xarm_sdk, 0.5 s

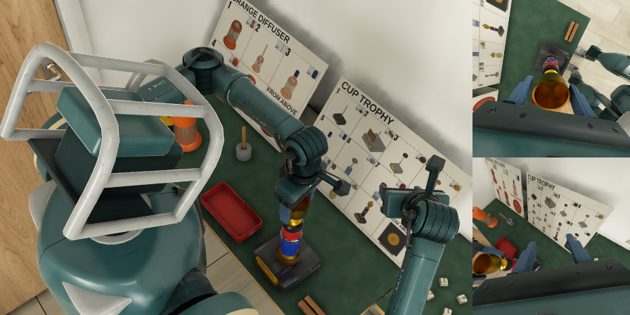R 559 -107 1115, 42 60 -68, 82 -58 0, 59. L 397 12 1035, 0 0 -100, -97 -25 0, 68. Base. Camera -41 -436 2021, 32 51 -80, 84 -54 0
right.set_servo_cartesian([558.7, -107.2, 1114.8, -179.7, -47.1, 54.4])
right.set_gripper_position(452)
left.set_servo_cartesian([396.8, 12.4, 1035.4, 179.9, -0.1, -75.7])
left.set_gripper_position(529)
base.move(0.0, 0.0, 0.0)

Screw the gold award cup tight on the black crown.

right.set_servo_cartesian([558.7, -107.2, 1114.7, -179.7, -47.1, 54.4])
left.set_servo_cartesian([398.6, 14.0, 1036.3, 179.8, -0.1, -12.5])
